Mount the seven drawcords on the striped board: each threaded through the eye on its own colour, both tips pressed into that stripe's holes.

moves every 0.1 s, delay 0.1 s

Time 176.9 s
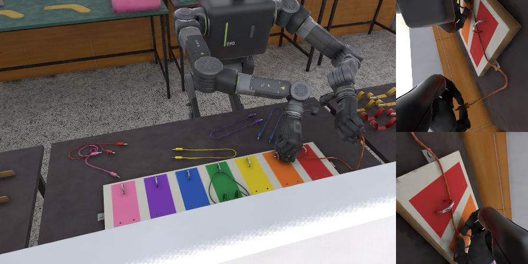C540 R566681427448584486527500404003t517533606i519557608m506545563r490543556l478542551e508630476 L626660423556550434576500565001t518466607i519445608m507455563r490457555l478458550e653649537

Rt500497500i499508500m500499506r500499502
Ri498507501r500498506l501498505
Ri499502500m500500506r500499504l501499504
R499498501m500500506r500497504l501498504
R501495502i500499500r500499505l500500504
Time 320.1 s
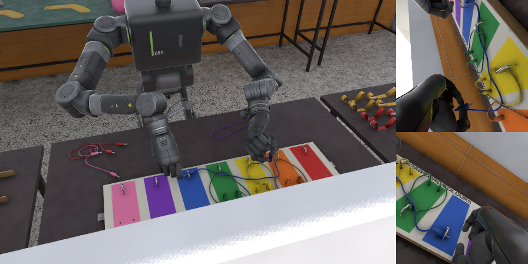C540 R484674405514599504527500404013t517527606i517567608m507543574r490540566l478539559e398641457 L553659403556550434576500565001t518466606i519445608m506455563r490457556l478458551e569662517

hold
hold
hold
hold
hold
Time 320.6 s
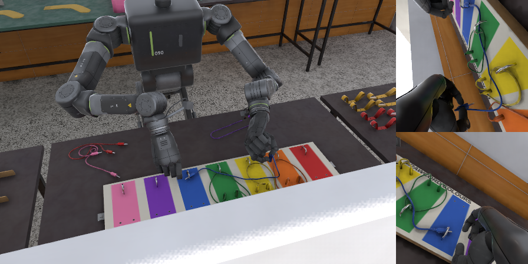C540 R484674405514599504527500404013t517527606i517567608m507543574r490540566l478539559e398641457 L553659403556550434576500565001t518466606i519445608m506455563r490457556l478458551e569662517

hold
hold
hold
hold
hold
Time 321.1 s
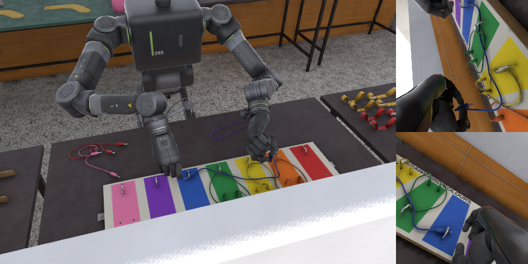C540 R484674405514599504527500404013t517527606i517567608m507543574r490540566l478539559e398641457 L553659403556550434576500565001t518466606i519445608m506455563r490457556l478458551e569662517

hold
hold
hold
hold
hold
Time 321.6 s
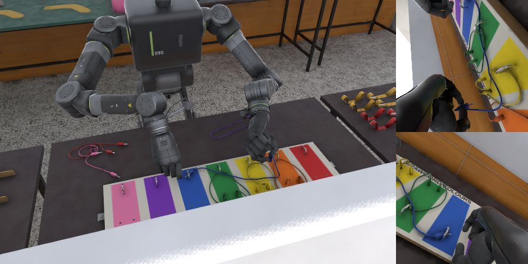C540 R484674405514599504527500404013t517527606i517567608m507543574r490540566l478539559e398641457 L553659403556550434576500565001t518466606i519445608m506455563r490457556l478458551e569662517

hold
hold
hold
hold
hold
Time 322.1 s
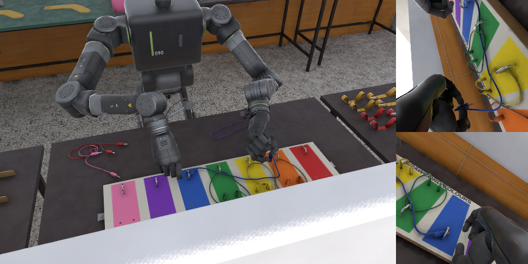C540 R484674405514599504527500404013t517527606i517567608m507543574r490540566l478539559e398641457 L553659403556550434576500565001t518466606i519445608m506455563r490457556l478458551e569662517

hold
hold
hold
hold
hold
